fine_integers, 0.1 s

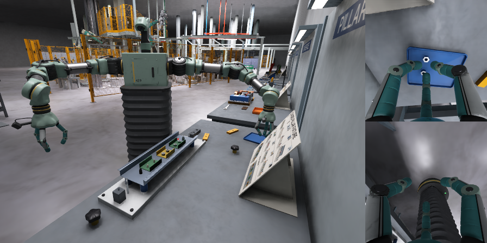R 543 -350 135, 0 0 -100, -96 -28 0, 69, tips 0 -42 147, 37 21 147, -37 21 146. L 269 738 64, 0 -1 -100, -12 -99 1, 22, tips 0 19 146, 16 -9 146, -17 -9 146. Base. Camera 1256 218 492, -94 2 -33, 2 100 1
54262,-34971,13527,-25177,18782,68,6867,0,-4230,14656,3657,2112,14672,-3666,2144,14633,26926,73812,6436,31271,-1818,-16,2157,0,1917,14610,1592,-891,14633,-1668,-899,14643,0,0,0

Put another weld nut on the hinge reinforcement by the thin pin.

54215,-34998,13552,-25162,18770,82,6883,0,-4266,14649,3666,2141,14664,-3672,2157,14626,26833,73907,5459,31310,-1913,-31,2155,0,1926,14609,1625,-900,14646,-1625,-882,14632,1,-7,1
